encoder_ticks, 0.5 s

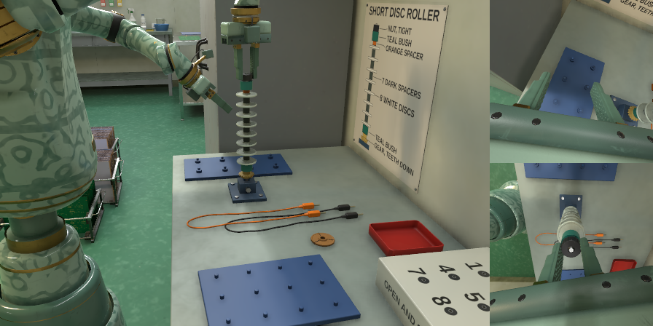R joints 119 -7 -121 61 154 -90 166, 519 43 323, 1 0 -100, 99 12 1, 27. L joints 75 60 -94 123 44 -77 -75, 514 256 195, 72 2 -69, 3 -100 1, 63. Torso joints 376. Base. Camera 211 -945 501, 27 89 -37, 96 -29 0
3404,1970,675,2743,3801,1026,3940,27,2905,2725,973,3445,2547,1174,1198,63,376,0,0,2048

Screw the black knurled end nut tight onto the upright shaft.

3424,1976,685,2741,3824,995,3948,50,2905,2725,973,3444,2547,1175,1197,63,376,0,0,2048
